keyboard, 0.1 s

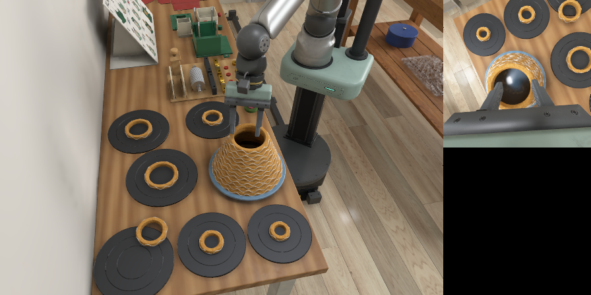R 59 626 619, -5 94 -34, -99 0 15, 54. Camera 1621, 0 75 67, 100 0 0

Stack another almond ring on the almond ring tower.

> a21 r1 s2 e1 x8
